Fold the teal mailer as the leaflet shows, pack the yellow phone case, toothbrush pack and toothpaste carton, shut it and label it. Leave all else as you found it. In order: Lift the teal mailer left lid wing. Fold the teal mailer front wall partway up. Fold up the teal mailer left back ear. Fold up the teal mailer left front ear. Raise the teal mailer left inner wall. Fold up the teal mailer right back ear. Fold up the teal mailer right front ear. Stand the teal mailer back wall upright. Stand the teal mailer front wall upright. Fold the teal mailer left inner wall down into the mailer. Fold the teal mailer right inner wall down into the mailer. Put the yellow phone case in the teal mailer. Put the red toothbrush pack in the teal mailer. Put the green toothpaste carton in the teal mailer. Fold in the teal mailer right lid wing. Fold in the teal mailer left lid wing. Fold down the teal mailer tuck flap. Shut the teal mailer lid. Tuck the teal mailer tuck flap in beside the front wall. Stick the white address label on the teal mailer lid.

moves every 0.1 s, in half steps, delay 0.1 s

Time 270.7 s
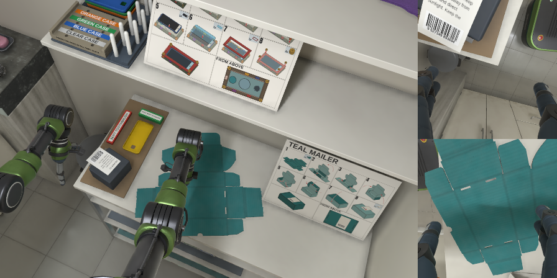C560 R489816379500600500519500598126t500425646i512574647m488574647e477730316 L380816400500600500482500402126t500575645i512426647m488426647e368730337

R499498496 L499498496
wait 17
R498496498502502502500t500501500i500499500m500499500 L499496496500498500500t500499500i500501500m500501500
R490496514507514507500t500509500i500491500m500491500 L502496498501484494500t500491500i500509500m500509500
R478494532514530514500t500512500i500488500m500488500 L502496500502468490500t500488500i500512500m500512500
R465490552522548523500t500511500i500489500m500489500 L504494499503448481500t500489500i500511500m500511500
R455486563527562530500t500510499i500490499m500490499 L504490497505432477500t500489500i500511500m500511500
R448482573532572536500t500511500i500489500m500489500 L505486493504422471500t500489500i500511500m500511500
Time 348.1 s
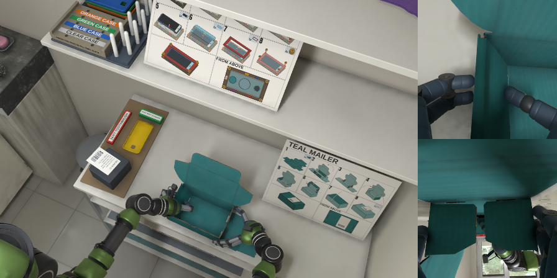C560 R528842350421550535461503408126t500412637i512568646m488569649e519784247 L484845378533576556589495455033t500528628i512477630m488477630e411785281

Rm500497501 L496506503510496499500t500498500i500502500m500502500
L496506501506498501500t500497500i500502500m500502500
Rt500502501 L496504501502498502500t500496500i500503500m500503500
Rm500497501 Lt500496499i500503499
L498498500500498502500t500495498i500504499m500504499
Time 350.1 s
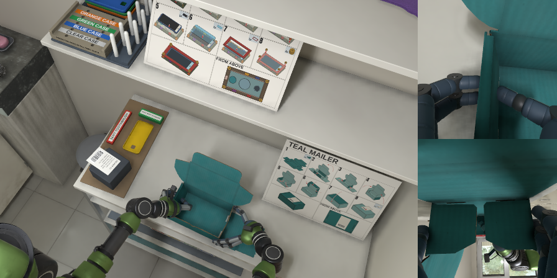C560 R528842350421550536461503408126t500413637i512568646m488569649e519784247 L483845380529574561591498458015t500518627i512485630m488485630e410785279

Lt500489495i500511495m500511495
Li500511495m500512495
Rt500503502m500495501 Lt500489494i500512494m500512494
Lt500489494i500512494m500513494
hold
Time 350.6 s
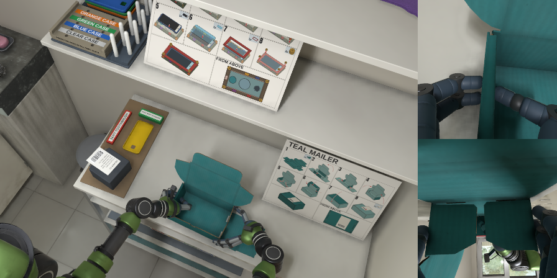C560 R528842349421550536461504408126t500413637i512568646m488568649e519784247 L483845380529574561591499458009t500514626i512488629m488488629e410785279

Lt500489494i500512494m500513494
Rm500495502 Lt500490495i500512495m500512494
Rt500504503 Lt500490495m500512494
Lt500489494i500512494m500513493
L501496496t500488493i500513493m500514492
Rt500505503 Li500514492
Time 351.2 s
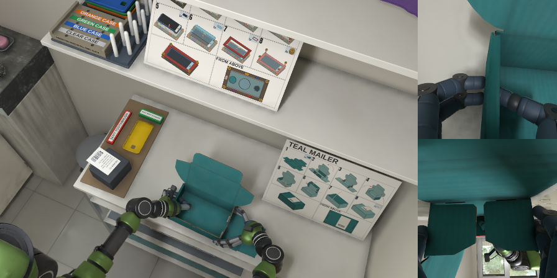C560 R528842350421550536460504408126t500412637i512568646m488568649e519784247 L483845380529574561591499458004t500512626i512491629m488490629e410785279

Rm500494502 L503494495498502498500
L503492495
hold
L501492496
hold
Rt500506502
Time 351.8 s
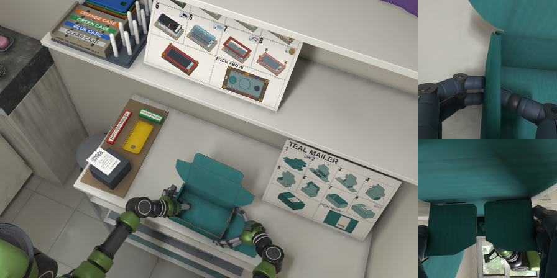C560 R528842349421550536460504408126t500412637i512569646m488568649e519784247 L483844379530574560590498457004t500512627i512491629m488490629e410785279

Rm500493502
Ri500499501
hold
Rt500504503
Lm500515491
Ri500498500 L502500498t500489494i500513493m500513492
L502510498500498500500t500493497i500510495m500511494
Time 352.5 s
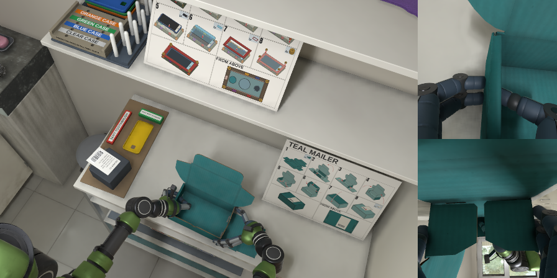C560 R528842349421550536461504408126t500413637i512569647m488568649e519784247 L483844379530574560590498457004t500512627i512491629m488490630e410785279

L502522498502496502500t500495498i500508495m500509494
L499528496503496504500t500496499i500507496m500508495
Rt500504502m500494502 L499526496503496504500t500498499
L499528496501496504500t500498500i500506497m500506497
Ri500500501 L499532496501496504500t500498500i500505498
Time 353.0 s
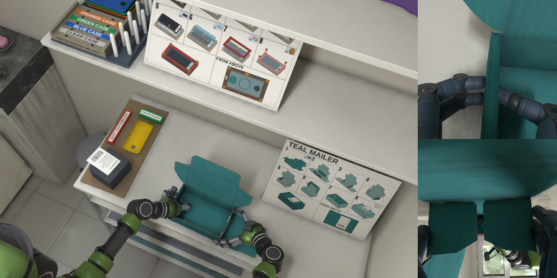C560 R528842349421550536460504408126t500414638i512568647m488566649e519783247 L483847380527573562592501460004t500513627i512491629m488491628e410784280

Rt500503502i500501500 L499532496t500496498i500503500m500503500
Rm500496501 L499534496t500496498
Rm500497501
Lt500497498
Rm500498501 Li500503499
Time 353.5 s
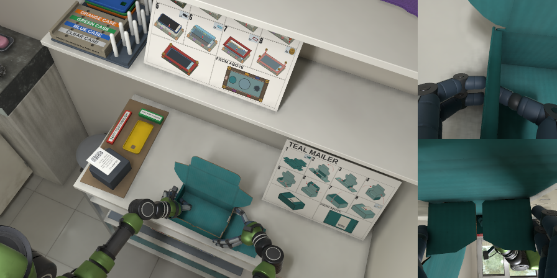C560 R528842349421550536460503408126t500413637i512568647m488565650e519783247 L483848380525576560592502461005t500513628i512491630m488491629e411784281

Rm500498501 Lm500503499
Rt500504502m500498501 L502528498
Rm500498501 Lt500497499
Rt500493496i500513496m500516492 L502518498t500499499i500501499m500502499
Rt500485490i500525487m500521488 L504502497t500501500i500501500m500501500
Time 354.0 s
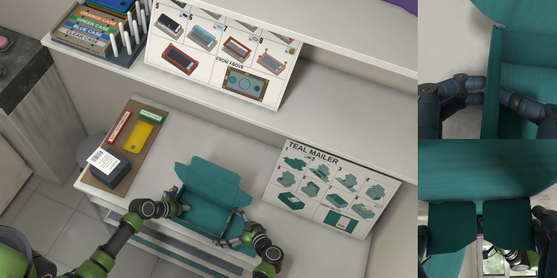C560 R528842349421550536460503408126t500413637i512569647m488567650e519784247 L483848379524577560592502461005t500514628i512491630m488491630e411785281

Rt500483488i500522488m500526483 L504490497t500502500i500499500m500499500
Rt500490492m500516489 L506484497507502495500t500503500i500497500m500497500
R507492495t500499499m500508494 L500472490t500503500i500496500m500496500
R520484487t500505504 L490460475t500508500i500489500m500490500
R535472479t500507505 L482448464506502499500t500509501i500487500m500487500
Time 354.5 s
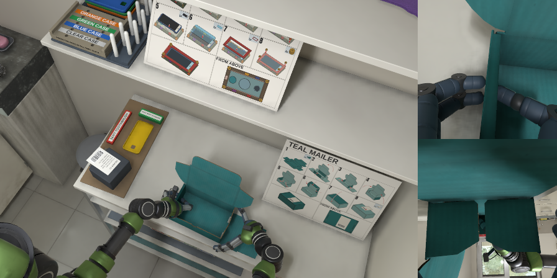C560 R528842350421550535461503408126t500398628i512592634m488592635e519784247 L484845379526575561592501460013t500517628i512488630m488487630e409785278

R547464475t500507505 L482442462510504499500
R554456472 L490426471507500491500i500494501
R562448470t500502501 L500398486496486476500m500497501
R555454474 L523396494480474459500
R536470482 L556422494461470441500i500499500
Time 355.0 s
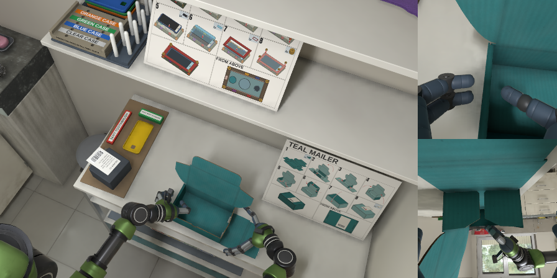C560 R539833344421550536461504408126t500406633i512593634m488592635e521784246 L482829373530572563593494463033t500526629i512476631m488475630e405784270

L587472485448470435500
L610522477438472437500
L604558476433474445500
L579580486429474456500
L542584498432474468500
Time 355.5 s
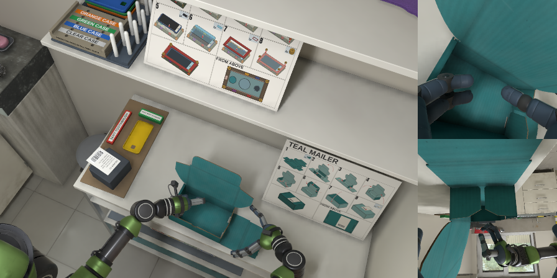C560 R542830343421550535461503408126t500406633i512593634m488592635e521784246 L501829369550576541584446496033t500526629i512475631m488475631e410785279

L509576507442476476500
L491556507459480484500
L489530506
hold
hold
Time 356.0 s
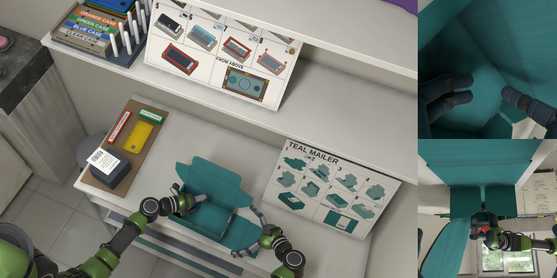C560 R542831343421550535461503408126t500406633i512593634m488592635e521784246 L504841370558579522574438527033t500526629i512475631m488475631e413784284

L498500498500500500500
hold
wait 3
R498496498
hold
hold
